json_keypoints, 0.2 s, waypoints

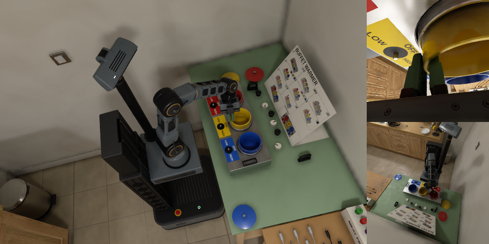R 390 59 979, -7 -42 -91, 99 -15 -1, 8. Base. Camera 221 -650 2240, -5 51 -86, 97 -20 -17
{"arm": {"points": [398.7, 109.3, 1087.2, 375.8, 61.3, 978.7, 403.8, 57.0, 978.4]}, "base": [0.0, 0.0, 0.000]}

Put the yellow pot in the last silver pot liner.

{"arm": {"points": [398.9, 108.9, 1080.2, 380.7, 60.4, 971.6, 400.6, 57.3, 971.5]}, "base": [0.1, 0.0, 0.000]}
